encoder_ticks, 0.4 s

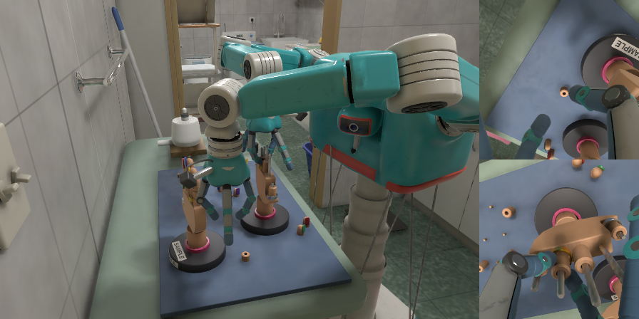R joints 103 24 -75 87 104 -90 68, 404 27 187, -3 0 -100, 95 30 -3, 13, tips 0 -12 123, 83 0 119, 0 14 123, -76 0 121. L joints 107 44 -103 70 -62 77 20, 569 191 169, 0 0 -100, 93 -36 0, 30, tips 0 22 123, 96 0 108, 0 -21 123, -96 0 108. Torso joints 391. Base. Camera 767 699 526, -37 -83 -41, -91 41 -1
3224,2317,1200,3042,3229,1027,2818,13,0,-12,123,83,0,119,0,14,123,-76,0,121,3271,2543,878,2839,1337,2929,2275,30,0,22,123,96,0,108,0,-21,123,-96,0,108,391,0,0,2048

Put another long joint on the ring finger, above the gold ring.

3221,2316,1198,3044,3226,1030,2820,24,0,-19,123,86,0,117,0,20,123,-82,0,119,3271,2543,878,2839,1337,2929,2275,30,0,22,123,96,0,109,0,-21,123,-96,0,109,391,0,0,2048
